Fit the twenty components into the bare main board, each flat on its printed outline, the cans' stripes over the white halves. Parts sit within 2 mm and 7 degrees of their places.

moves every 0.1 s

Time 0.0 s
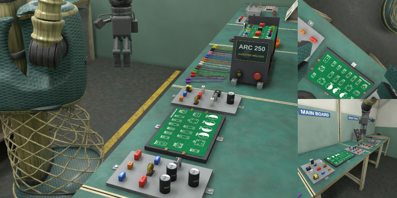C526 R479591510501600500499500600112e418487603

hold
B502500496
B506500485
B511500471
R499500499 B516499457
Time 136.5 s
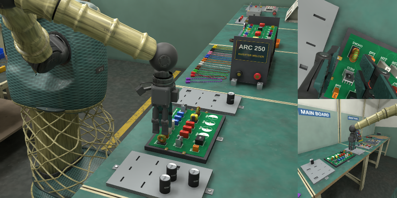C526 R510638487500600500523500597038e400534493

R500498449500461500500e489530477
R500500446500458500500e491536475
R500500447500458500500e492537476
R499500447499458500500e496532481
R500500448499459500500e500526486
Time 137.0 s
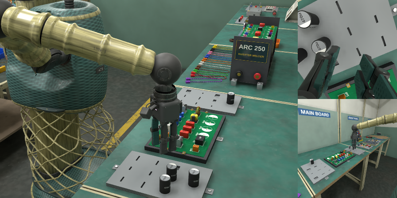C526 R510638459500600501449499586038e395552480

R500500449499460500500e504522489
R500501454499463500500e506519491
R500504462499469499500
R501507474499478499500
R501508488499489500500
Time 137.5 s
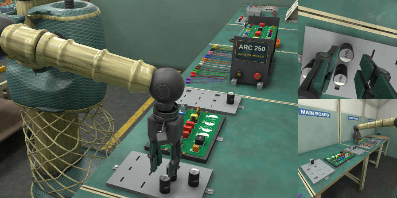C526 R510639437501600501410500544038e398562476

R501507497
hold
hold
hold
hold
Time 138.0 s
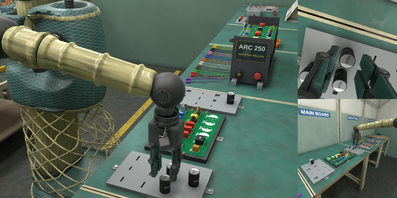C526 R510641435500600500408500539038e399562475

R500507501
R500515501500499500500
R500519501
R500518501
R500513501
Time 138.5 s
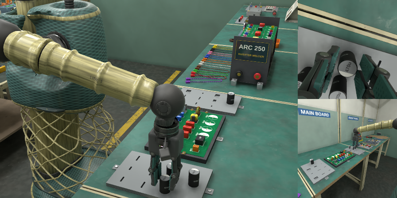C526 R510650435500600500408500538038e399564475

R500508500e500507497
R500503500
hold
hold
hold
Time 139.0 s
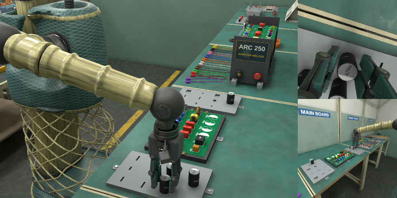C526 R510651435500600500408500538038e399566474

R500500501
R500500501500500500462
hold
hold
hold
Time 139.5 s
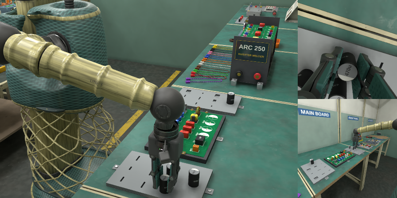C526 R510651435500600500408500538027e399566474

hold
hold
R500495501
R500488501
R500477501
R501466501500501500500
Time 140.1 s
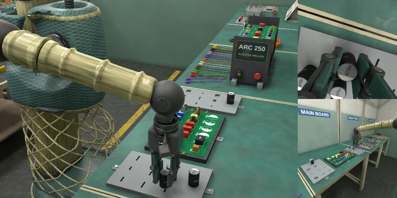C526 R510645435501600500408500539027e399564475

R503464504500506500500
R506472511500513500500
R511483521500524500500e506486507
R515493530500535500500e510485508
R519498536500542500500e515482511
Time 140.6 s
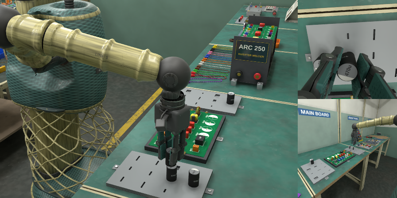C526 R515635445501600500432501574027e401556479

R521500541500544500500e519479514
R522499542500544500500e521477516
R522499543501545500500e523476518
R522499544501546500500e525476520
R522499544500546500500e526475523
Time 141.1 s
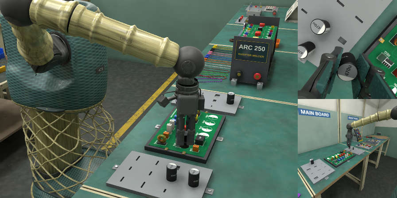C526 R526635466501600500502500600027e412543488

R523499543500546500500e528474527
R523499544500547500500e530473530
R523499545500548500500e531473533
R523499546501549500500e533474537
R524499546501549500500e534475541
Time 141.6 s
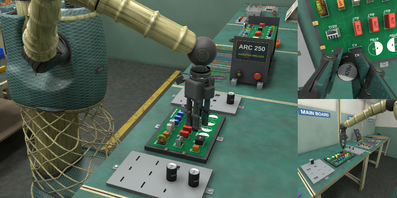C526 R540635492500600500584500554027e429529505

R524500546500549500500e535477544
R523503545500548500500e535479547
R521509541500546500500e535484546
R518515535500542500500e533490541
R513521525500532499500e527498529
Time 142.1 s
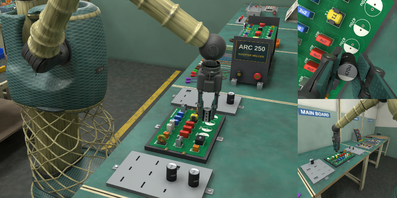C526 R551640514500600500596500474027e449519530

R508523515500520499500e520503517
R503519506500509500500e512505506
R501512501
R500505500500500500500
hold
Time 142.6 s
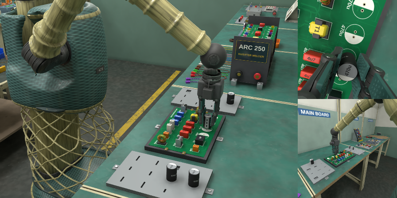C526 R553647517500600500592500462027e455521534

hold
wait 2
R499501501
R499503501
R500505500
R500505500
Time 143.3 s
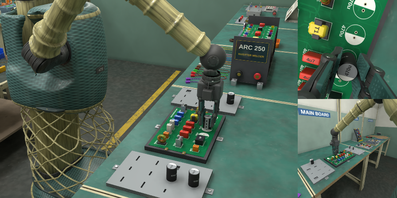C526 R552649517500600500592500462027e456521534

R500505500
R500504501
hold
hold
R500501500500500500512
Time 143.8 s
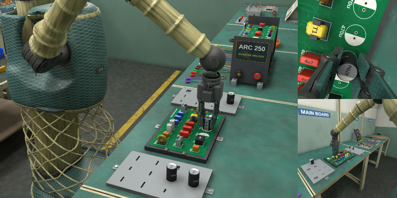C526 R552650517500600500592500462027e456522534

hold
hold
hold
R499498500
R499493500
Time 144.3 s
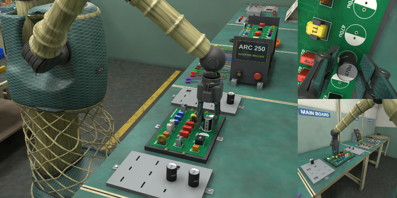C526 R552650517500600500592500462039e456522534

R500487500
R500478500
R498473497
R493479487e485493494
R487489475e483498485
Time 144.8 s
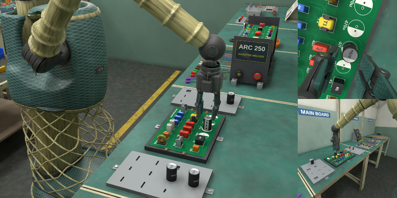C526 R550639513501600500592499462039e451518534

R480497461e480501479
R474499452e478503475
R472500449e476505473
R471500447e476506474
R472500447e476507475
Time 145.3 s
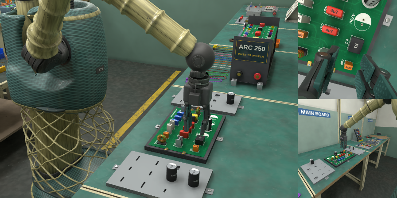C526 R536639486501600500592499462039e439520521

R472499448e477508476
R471500448e478509476
R472500448e478510477
R472500449e480511478
R474500452e482511481
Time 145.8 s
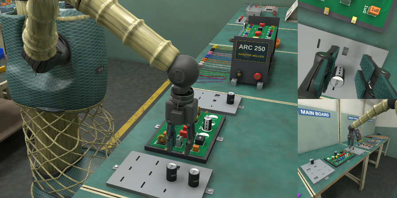C526 R521639458501600501592500462039e427525507

R480501463499501500500e487510485
R486503475
R494504488
R498506497
hold
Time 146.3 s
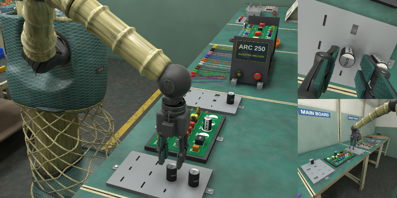C526 R516642448501600500592499461039e423529502

hold
hold
hold
R500507500
R500515500
R500520501
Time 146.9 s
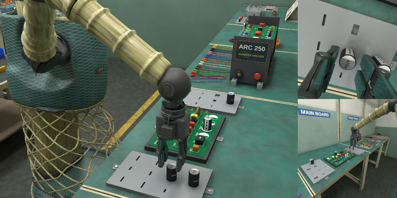C526 R516643448501600500592499461039e424530502

R500519501
R500513501
R501507500
R501503500
hold
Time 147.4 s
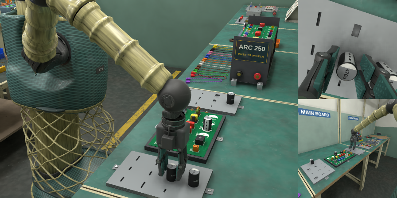C526 R516651448501600500592499461039e426533501

hold
hold
R500499501500500500461
hold
hold
hold
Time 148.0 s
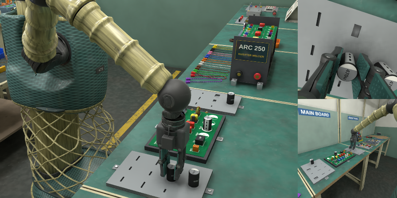C526 R516651448501600500592499461027e426532501

R500496500
R500489500
R502480506e494493503
R507472515
R515474527
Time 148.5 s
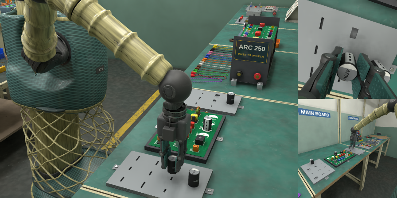C526 R517644451501600500592499461027e424529503

R524484541
R529494551e520488522
R531499556e522490522
R531500556e524490524
R532500556e525491525
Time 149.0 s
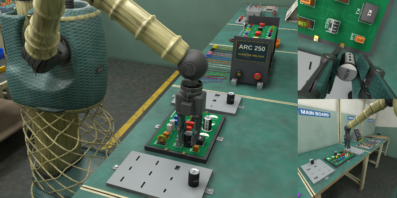C526 R532640477500600499592499461027e435522516

R531500556e525493525
R530500555e525494526
R526501547e522497523
R520503535e517499517
R512507521e512502508
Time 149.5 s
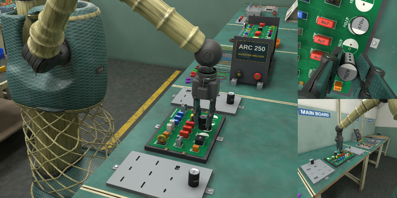C526 R547641503500600499592500461027e448519529

R505514509e509505500
R501516502
R500513500
R500507500
hold
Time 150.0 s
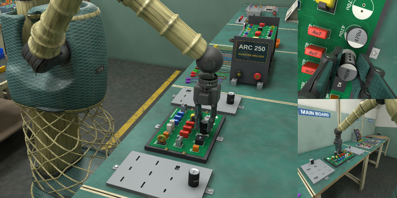C526 R548647506501600500592500461027e451522529

hold
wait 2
R499500500
R499501500
R500502500
R500504500
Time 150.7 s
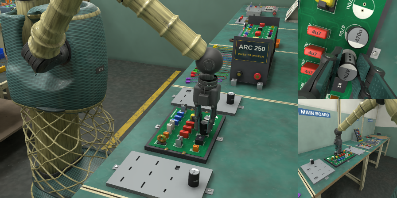C526 R548648506501600500592499461027e451522529

R500505501
R500505501
R500504500
hold
hold
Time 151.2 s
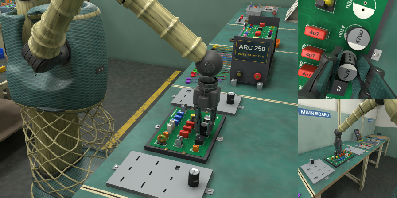C526 R548650506501600500592499461027e452522528

R500501500499500500512
hold
hold
hold
R499498501
R500492501
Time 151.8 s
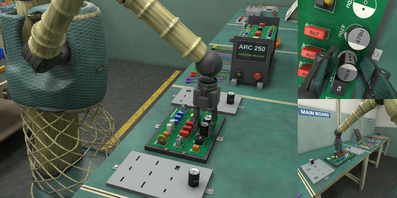C526 R548650506501600499592499461039e452522529

R500484499
R498473494e487493498
R496468486
R492475469
R488487453
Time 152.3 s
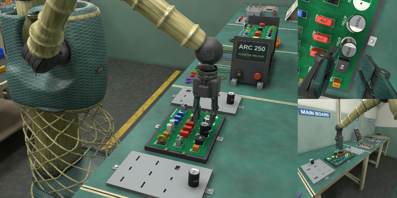C526 R546637499501600499592499461039e446519527

R485496442e485513470
R483500438501500500500e485517467
R482500436e487518469
R483500437e489519472
R484500438e490520474
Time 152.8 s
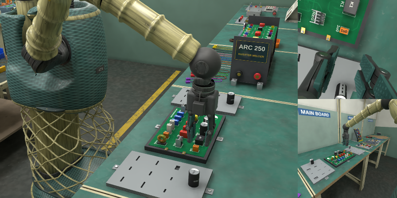C526 R537636465501600501592499461039e438528511

R484501439e492522475
R487506450e496520479
R491510465e499517485
R496510482
R499509495
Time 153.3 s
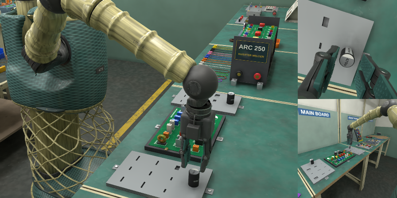C526 R531640442501600501592500461039e436538501

R500505500
R500501501
hold
hold
R500507501
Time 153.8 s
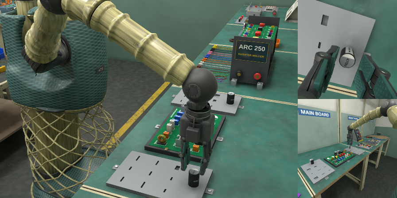C526 R531642442501600500592499461039e436538501

R500515501
R500519500
R500518500
R500514501
R500508501
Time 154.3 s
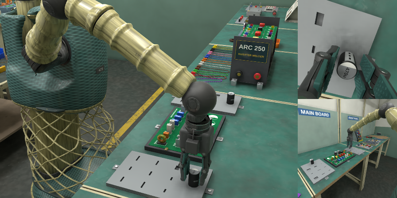C526 R531651442501600500592499461039e438541499

R500503501
hold
hold
R500500500500499500461
hold
R500499501500500500500
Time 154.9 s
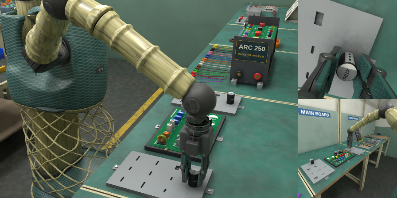C526 R531651442501600500592499462027e438542499

R500499501
R500498501
R500492500
R500483501500499500500e494495501
R502469507500492500500e490489503
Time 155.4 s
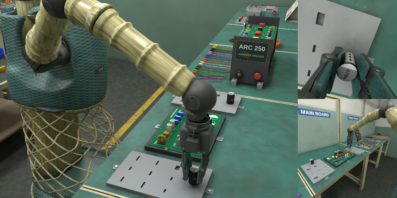C526 R531648442501600500593499462027e437540500

R505460515500482500500e488485505
R509461528500470500500e487485506
R511469538500459501500e488488504
R513482544500453501500e491493501
R515493548501451500500e494498499
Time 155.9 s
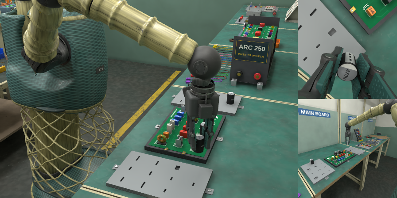C526 R536631458500600500598500522027e431533502

R516499549501451500500e496501497
R515499549500451500500e498503496
R515499549500451500500e500504496
R515500550501450500500e503506497
R516500550501450500500e506507497
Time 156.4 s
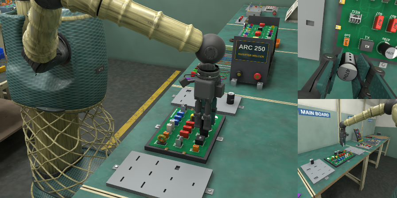C526 R544631484500600500540500592027e431535501

R515500550501451500500e508508498
R515499550501451500500e510508498
R515500549501451500500e512509499
R515501549500450500500e515510500
R515501548500451500500e516511500
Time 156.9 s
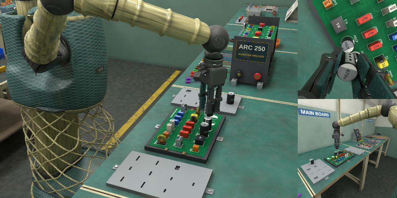C526 R552631511500600500450500587027e437539501

R513503543501454500500e516512499
R511508535501459500500e515513498
R507517523501472499500
R504524513501484500500
R501527506500493500500
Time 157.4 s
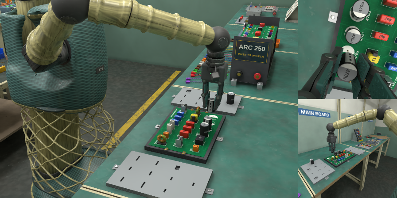C526 R557638527500600501409500541027e445545500

R500527502500498500500
R500520500
R500512500e502507497
R500505500
R499501500
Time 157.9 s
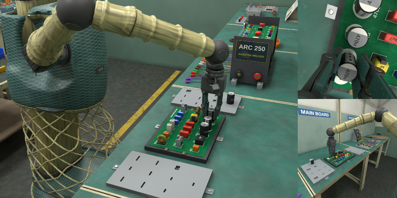C526 R557647528500600501408500539027e447549499

hold
hold
R500500500
R500502500
R500503501500500499500
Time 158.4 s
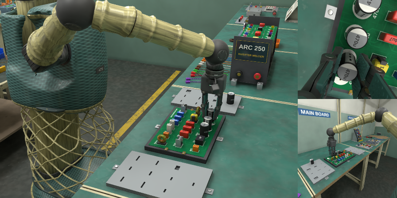C526 R557647527500600501408500539027e447549499

R500504501
R500504500
R500505500
R500504500
R500502501
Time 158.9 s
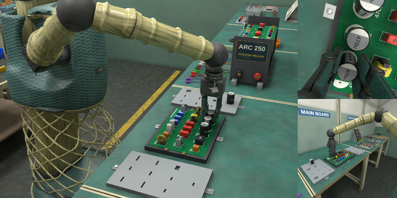C526 R557650528501600501408501539027e447550499

hold
hold
R500501500
R500501500500500500512
hold
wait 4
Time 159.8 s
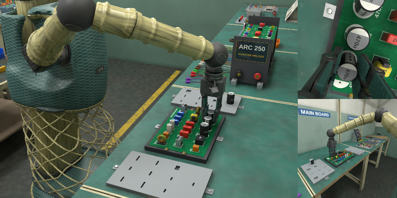C526 R557650528501600500408500539028e448550499

hold
hold
R500498500
R500493500
R500486501
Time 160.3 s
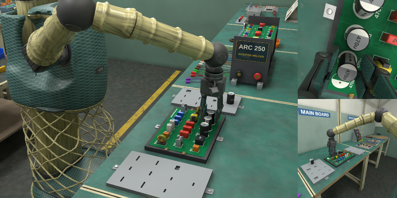C526 R557649527501600500408501539039e447550499

R501477502
R503473505e497492503
R509481514
R516491525
R525497538
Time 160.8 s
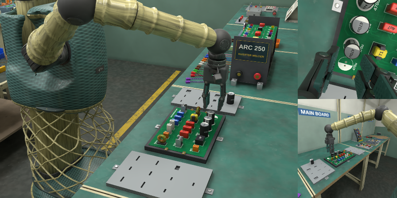C526 R561639533501600501408501539039e449546503

R531499548e536500528
R533500551e539503530
R533501551e538504532
R533499550e537504534
R531500548e534505533
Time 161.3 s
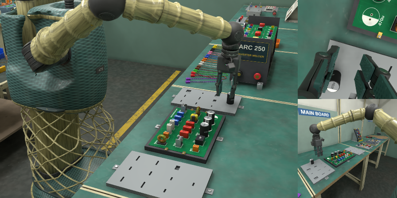C526 R578639560500600500408500539039e470547520

R524502538500500500500e527505527
R516503526e518505519
R508505513
R503506504
R501504500
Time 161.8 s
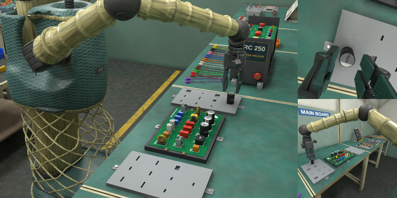C526 R586641572500600500408500539039e479549529

hold
hold
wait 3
R499500500
R499500499
hold
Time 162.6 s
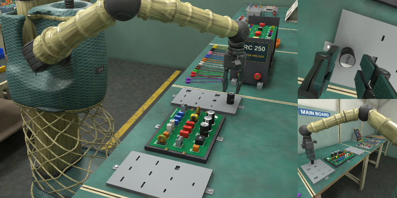C526 R586642572500600500408500539039e479549529

hold
hold
R500507501
R500515501
R500520500
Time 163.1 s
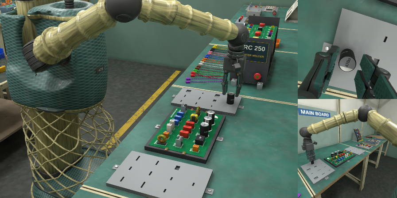C526 R586646572500600500408500539039e479550529

R500518500
R499514500
R499509500
R500504500
hold
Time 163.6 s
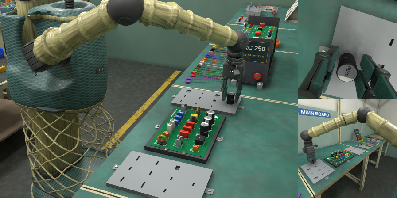C526 R585651572500600500408500539039e481553529

hold
R500500501500499500461
hold
R500500501500500500500
R500499500
